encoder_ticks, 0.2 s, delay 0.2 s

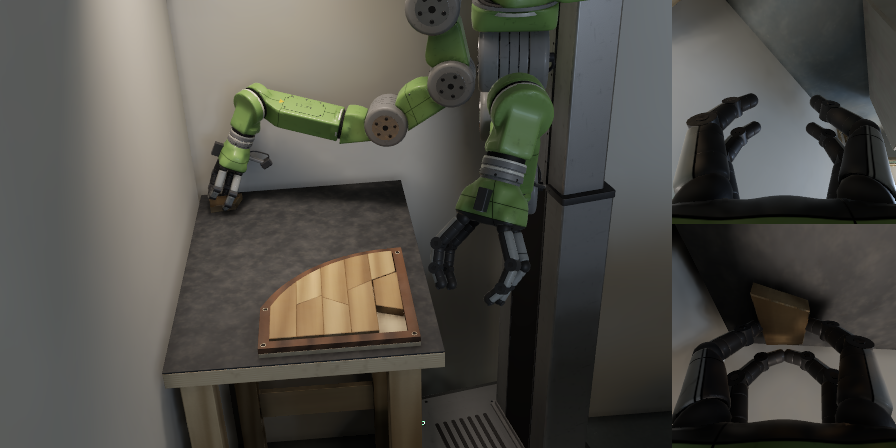R joints 23 -13 57 60 160 94 42, 570 -362 27, 44 -3 -90, 6 100 0, 43, tips 18 -29 146, 18 30 146, -18 6 138, -18 -6 138. L joints 68 -34 90 88 78 -151 -44, 283 539 279, 39 34 -85, -66 75 0, 57, tips 19 36 147, 18 -37 147, -18 -36 146, -18 36 147. Torso joints 738. Base. Camera 636 1415 910, -17 -86 -49, -97 23 -6
2306,1900,2691,2735,3871,3121,2531,43,18,-29,146,18,30,146,-18,6,138,-18,-6,138,2822,1657,3071,3048,2935,326,1550,57,19,36,147,18,-37,147,-18,-36,146,-18,36,147,738,0,0,2048

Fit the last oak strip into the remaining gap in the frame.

2306,1899,2696,2737,3868,3128,2529,27,18,10,128,18,-22,118,-18,-18,125,-18,18,125,2822,1657,3071,3048,2935,327,1550,57,18,36,146,18,-37,147,-18,-36,146,-18,36,147,738,0,0,2048
